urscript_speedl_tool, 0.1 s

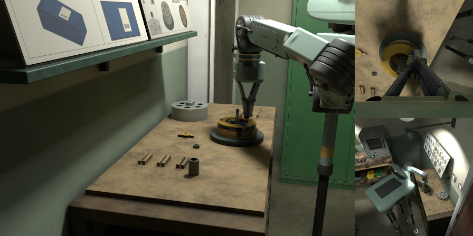R 211 292 1130, 0 100 -1, 100 0 4, 0. Camera 1244, 0 27 96, 100 1 0

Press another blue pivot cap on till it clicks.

speedl(in_tool([0.001, 0.001, 0.043, 0.00, 0.00, 0.00]), a=5)
rq_move(255)
